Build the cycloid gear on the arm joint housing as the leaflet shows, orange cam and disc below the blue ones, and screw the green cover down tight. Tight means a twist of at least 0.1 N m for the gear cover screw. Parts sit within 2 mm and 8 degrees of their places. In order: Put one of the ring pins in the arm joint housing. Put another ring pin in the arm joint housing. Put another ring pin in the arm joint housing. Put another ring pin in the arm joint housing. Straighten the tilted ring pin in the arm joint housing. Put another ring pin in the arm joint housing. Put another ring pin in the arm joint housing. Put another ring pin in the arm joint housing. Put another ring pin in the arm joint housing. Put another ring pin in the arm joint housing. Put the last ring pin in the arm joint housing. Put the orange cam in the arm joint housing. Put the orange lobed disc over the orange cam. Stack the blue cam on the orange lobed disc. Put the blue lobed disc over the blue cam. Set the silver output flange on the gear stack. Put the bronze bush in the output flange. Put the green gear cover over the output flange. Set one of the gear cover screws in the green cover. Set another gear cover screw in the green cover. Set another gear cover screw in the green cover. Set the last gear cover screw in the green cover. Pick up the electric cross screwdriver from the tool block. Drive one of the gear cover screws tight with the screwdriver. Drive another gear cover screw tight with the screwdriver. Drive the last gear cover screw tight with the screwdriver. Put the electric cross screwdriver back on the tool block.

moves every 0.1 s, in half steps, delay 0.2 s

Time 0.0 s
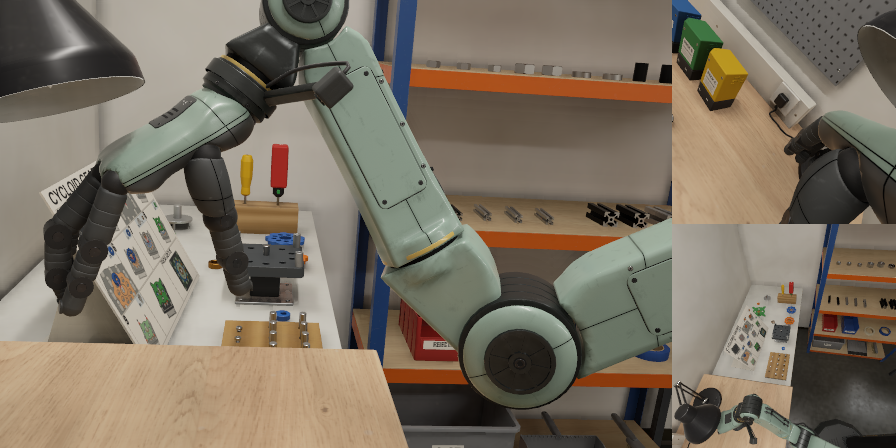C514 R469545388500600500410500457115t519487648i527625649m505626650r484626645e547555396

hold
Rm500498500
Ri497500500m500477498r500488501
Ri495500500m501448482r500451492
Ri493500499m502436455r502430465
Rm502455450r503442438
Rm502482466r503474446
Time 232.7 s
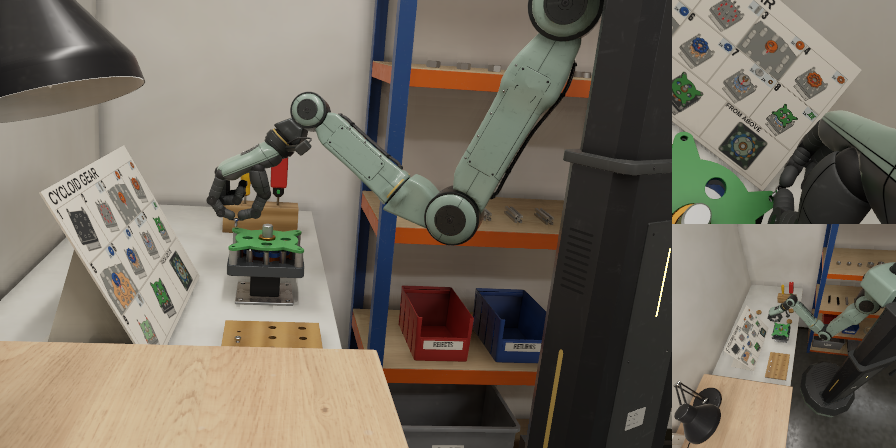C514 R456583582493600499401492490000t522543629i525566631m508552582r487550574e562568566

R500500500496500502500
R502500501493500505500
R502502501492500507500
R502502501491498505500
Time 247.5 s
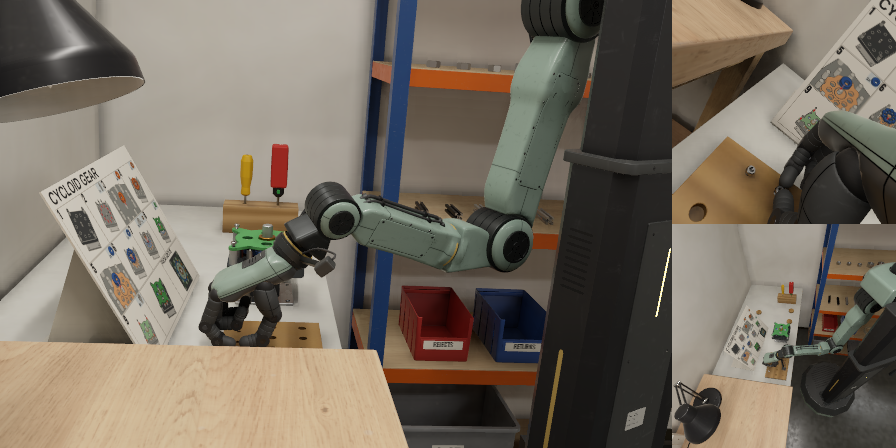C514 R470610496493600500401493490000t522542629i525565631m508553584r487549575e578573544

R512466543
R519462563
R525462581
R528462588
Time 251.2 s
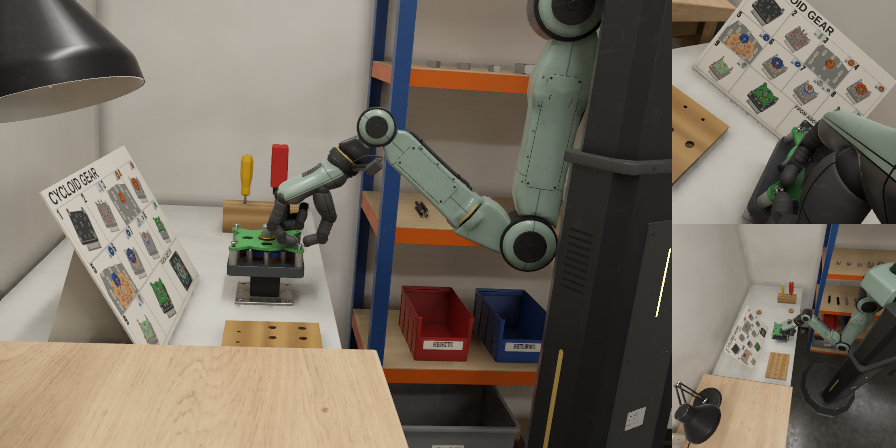C514 R489586556496600500401496490004t522537629i524569630m508552583r487549574e594575555

R498482499m500500504
R499472494m500500502
R494478475m500500502r500500501
R487494452
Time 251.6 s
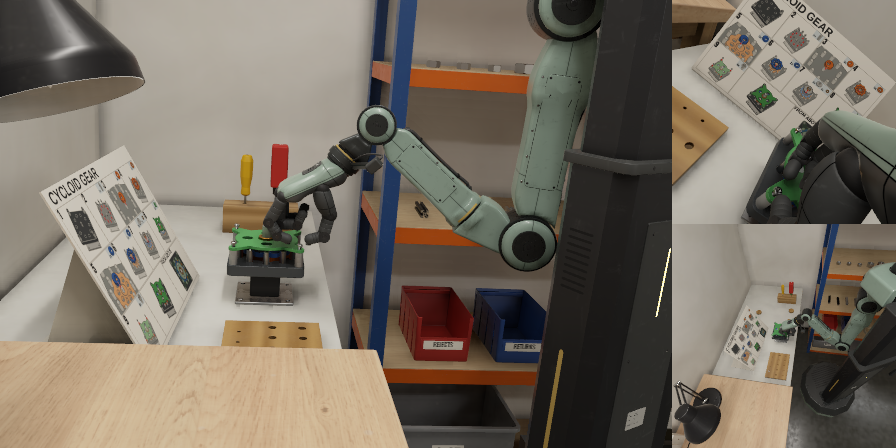C514 R489584556496600500401496490010t522536629i523576630m508552588r487548579e592575555

R483512428
R478526411
R476534405499500502500
R476536405
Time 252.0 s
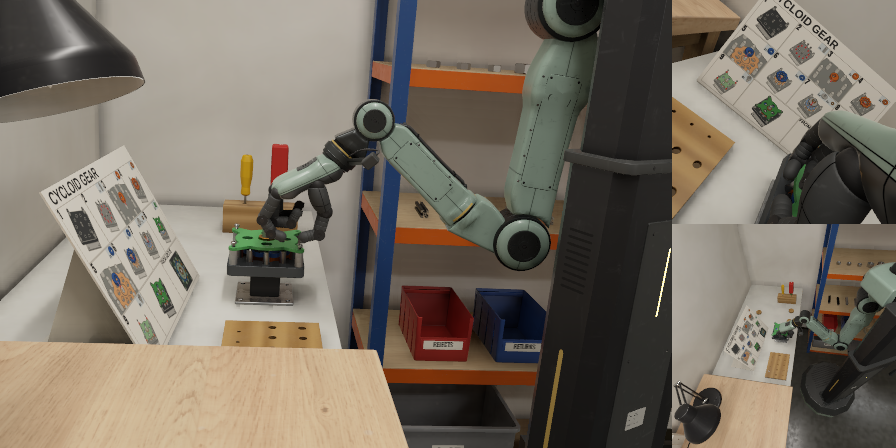C514 R487583546496600500401497490009t522536629i523577631m508552590r487548580e589575554

R476534405499500504500
R477534403
R477536403
R476536405498500503500
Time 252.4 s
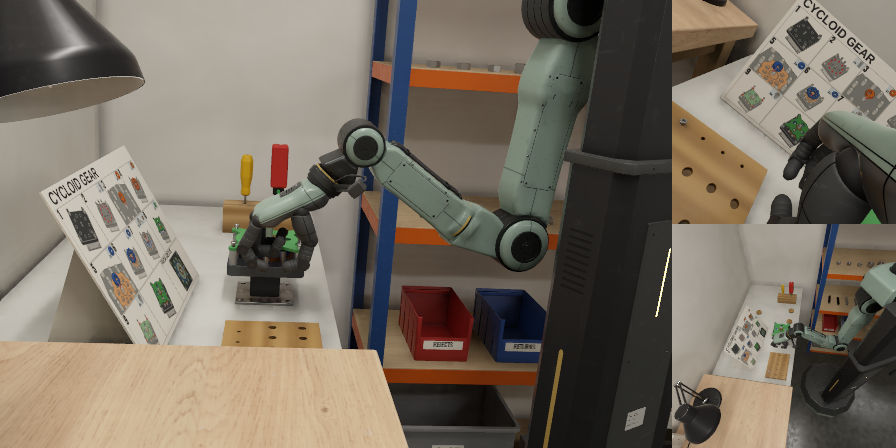C514 R481590524495600501401496490009t522536629i523577630m508552590r487549580e587574552

R476534405
R476534405
R478538411498498503500
R481538424
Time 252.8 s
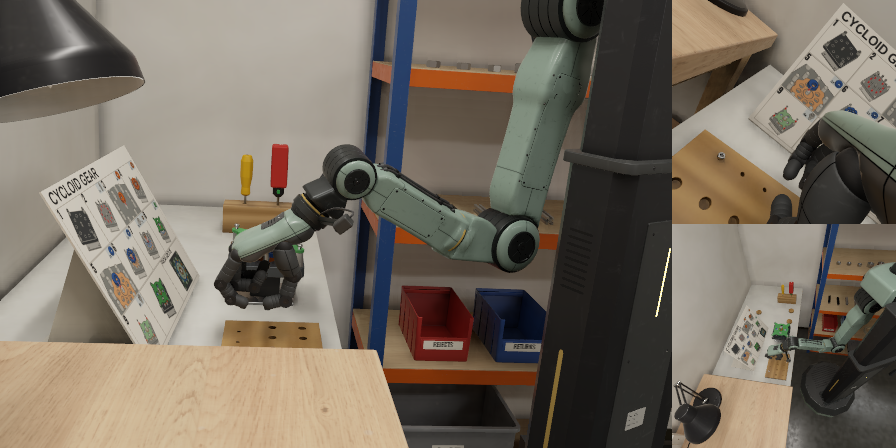C514 R476598503494600501401494490009t522536629i523577631m508552590r487549580e580573546

R487534452
R493530477
R498526493
R500522500
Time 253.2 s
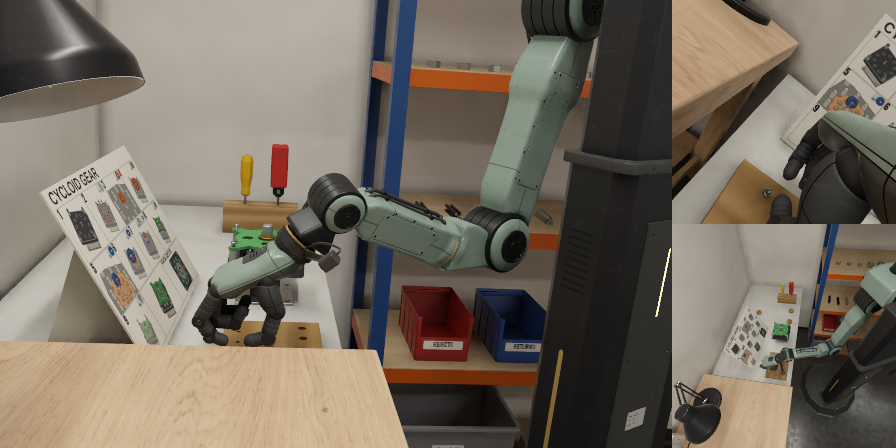C514 R472606486493600500401493489009t522536629i523577630m508552590r487549580e575572540

R502514501
hold
hold
hold
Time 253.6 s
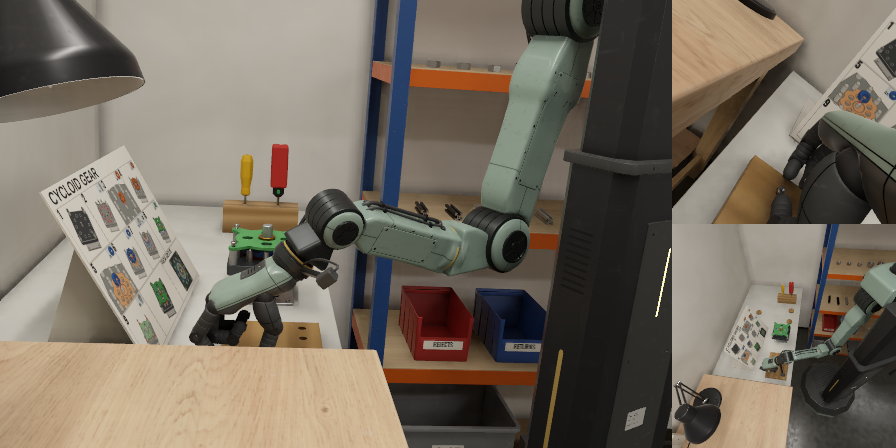C514 R471611485493600500401493489009t522536629i523577630m508552590r487549580e575572540

Rt500503500i500497500
Rt500504500i501495500
R499500502t500504500
Ri501495500
Ri500495500
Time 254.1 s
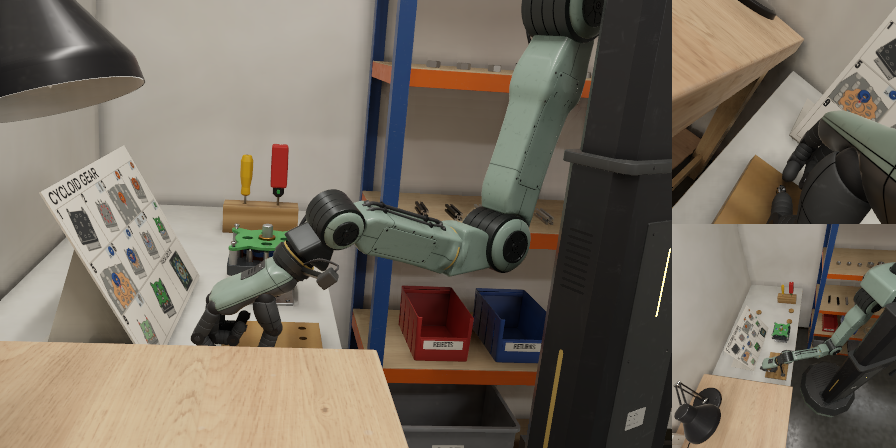C514 R471611485493600499401493489005t522539629i524573631m508552590r487549580e575572541

Rt500502500i500495500
Rt500503500i500495500
Rt500504500i501495500
Rt500500499i500499500
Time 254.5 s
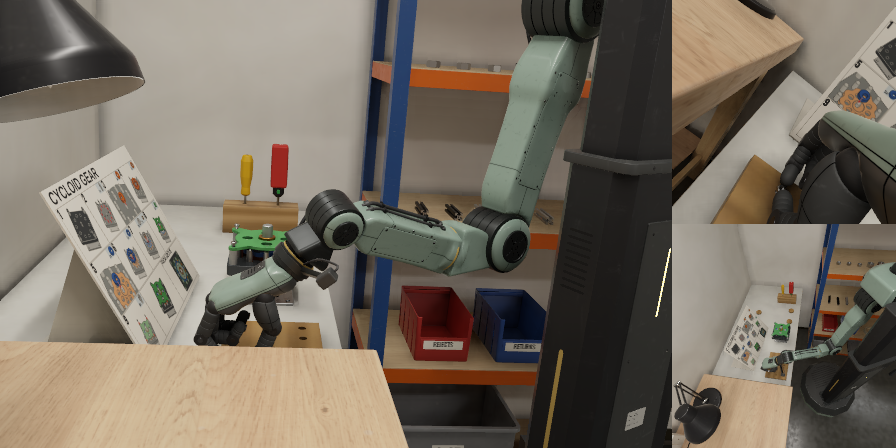C514 R471611486493600499401493489000t522541629i525567631m508552590r487549580e575572541

R500500500t500502498i500498498m500500498r500500498
Rm500500496r500500496
Rt500503499i500497499
R500496500m500500496r500500497
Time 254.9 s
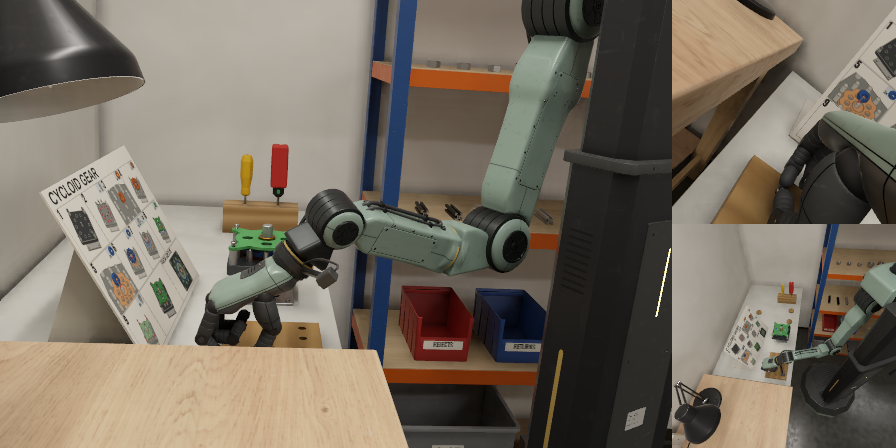C514 R471611486493600499401493489000t522542628i525566630m508552589r487549579e575572541

R500486500m500500497r500501497
R500478500m500500497
R500472503
R503464515500502500500
